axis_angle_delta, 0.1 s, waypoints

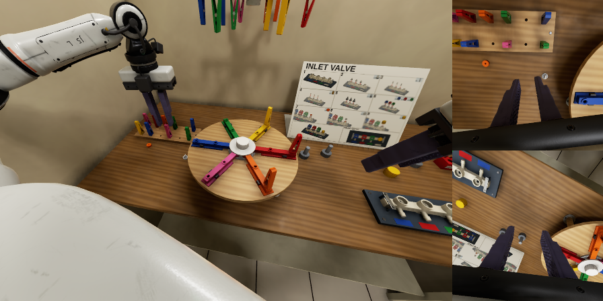R 433 -138 235, 36 10 -93, -55 83 -12, 50. L 419 421 146, 0 -1 -100, 46 -89 1, 27. Base. Head 28 46. Camera 141 38 444, 61 33 -72, 47 -88 0

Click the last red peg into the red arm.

right position: 0.0 0.0 0.0; rotation: -0.71 0.71 -0.01 0.6
left position: 4.0 9.1 -1.5; rotation: 0.10 -0.02 -0.99 5.1
head: -0.3 0.2
